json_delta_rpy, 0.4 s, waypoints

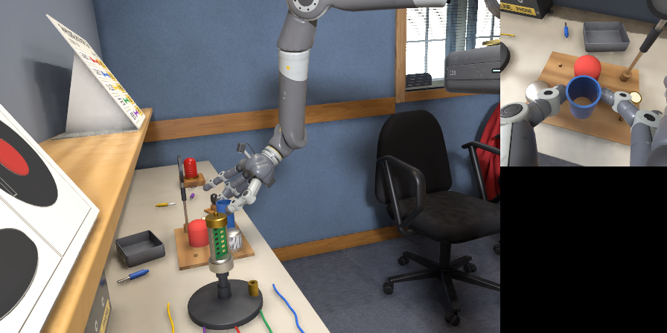R 638 -289 105, 74 33 -59, 41 -91 0, 41, tips 0 -33 175, 30 113 166, 0 30 177, -30 112 167. Base. Camera 587 651 430, -2 -97 -23, -100 4 -8

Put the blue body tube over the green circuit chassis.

{"arm": {"position": {"x": 2.2, "y": 50.0, "z": 60.0}, "rotation": {"roll": 0.1, "pitch": 0.0, "yaw": 0.2}, "grip": 0.17, "thumb": {"thumb_x": 0.0, "thumb_y": 33.0, "thumb_z": -13.0}, "index": {"index_x": 0.0, "index_y": -13.1, "index_z": 8.1}, "middle": {"middle_x": 0.0, "middle_y": -48.0, "middle_z": -23.0}, "ring": {"ring_x": 0.0, "ring_y": -10.3, "ring_z": 6.3}}, "base": {"forward": -0.2, "left": 0.0, "turn_left": 0.0}}
